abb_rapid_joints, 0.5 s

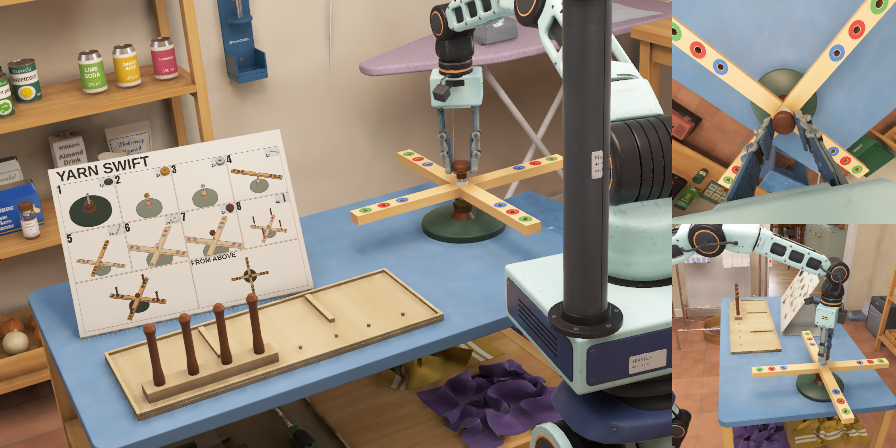R joints 8 61 19 51 -19 69 34, 700 0 958, 1 -1 -100, 43 90 -1, 36. Torso joints 411. Camera -1073 648 1677, 89 -19 -40, -25 -96 -9
MoveAbsJ [7.8,61.5,19.2,51.2,-18.8,69.3,33.8], vmax, fine, tool0;
g_MoveTo 35.8;
Set_torso [410.8];

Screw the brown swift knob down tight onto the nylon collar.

MoveAbsJ [3.4,60.2,8.7,52.0,-8.5,68.0,93.1], vmax, fine, tool0;
g_MoveTo 26.1;
